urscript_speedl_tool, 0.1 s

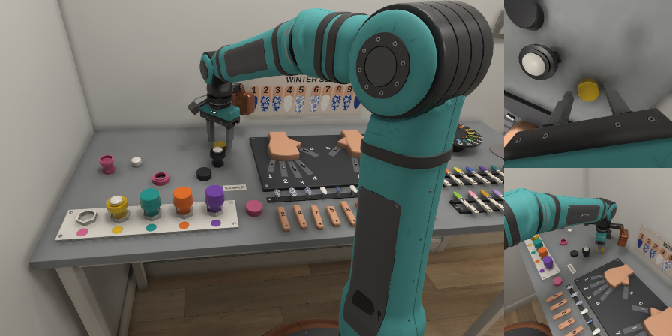R -71 500 818, 0 100 -1, -82 0 58, 57. Camera 527, 3 59 81, 100 -5 0

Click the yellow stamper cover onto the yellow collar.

speedl(in_tool([0.000, -0.001, 0.022, 0.00, 0.00, 0.00]), a=5)
rq_move(122)
